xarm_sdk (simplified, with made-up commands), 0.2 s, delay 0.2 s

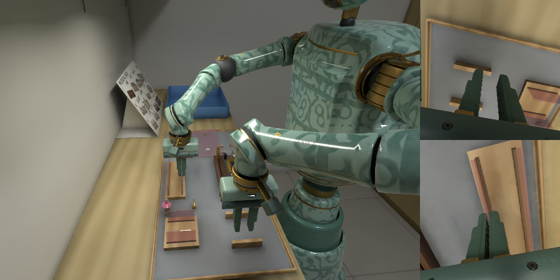R 532 17 56, -1 1 -100, 100 0 -1, 2. L 397 328 135, -1 1 -100, 100 -1 -1, 20. Base. Camera 528 703 570, -11 -86 -49, -99 11 3
right.set_servo_cartesian([531.7, 16.7, 55.9, -179.6, -0.4, 89.8])
right.set_gripper_position(14)
left.set_servo_cartesian([397.0, 327.6, 134.5, -179.6, -0.3, 89.6])
left.set_gripper_position(153)
base.move(0.0, 0.0, 0.0)

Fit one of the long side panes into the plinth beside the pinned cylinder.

right.set_servo_cartesian([532.7, 16.1, 73.8, -179.7, -0.4, 89.9])
right.set_gripper_position(0)
left.set_servo_cartesian([397.0, 327.5, 134.6, -179.6, -0.3, 89.6])
base.move(-0.1, 0.0, 0.0)
